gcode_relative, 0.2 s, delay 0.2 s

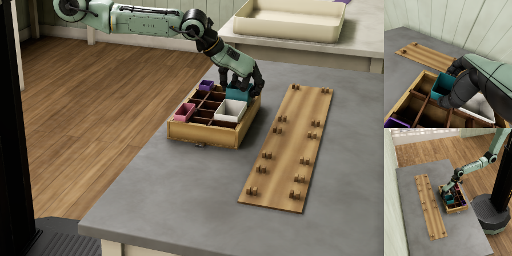R 649 131 90, 2 35 -94, 100 -10 -1, 65, tips 19 11 149, 31 95 150, 9 95 150, -14 51 67. Base. Camera 838 -1557 748, -18 89 -42, 98 20 2

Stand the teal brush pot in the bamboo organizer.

G91 G1 X0.4 Y0.1 Z-2.0 A0.0 B0.0 C0.0 S49.8
M100 (thumb) -0.1 -9.1 1.1
M100 (index) 0.8 4.8 1.0
M100 (middle) -0.3 5.1 2.1
